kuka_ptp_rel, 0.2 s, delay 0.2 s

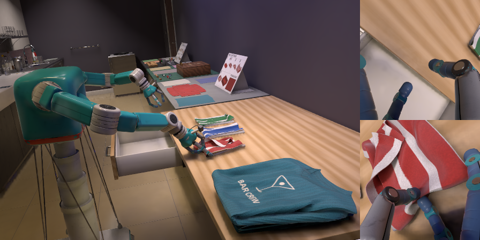R joints 59 58 -71 85 -130 37 44, 636 -303 818, 66 17 -73, -71 -17 -68, 0, tips 0 -8 122, 76 0 122, 0 5 118, -78 0 121. L joints 48 62 -43 115 51 -80 -123, 526 298 908, 53 -1 -85, 85 1 53, 36, tips 0 25 123, 96 0 109, 0 -24 123, -95 0 110. Torso joints 409. Base. Camera 369 -1601 1357, 13 95 -29, 98 -17 -11

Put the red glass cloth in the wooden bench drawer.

R: PTP_REL {A1 0.63, A2 0.42, A3 0.01, A4 0.42, A5 1.07, A6 0.67, A7 -0.52}
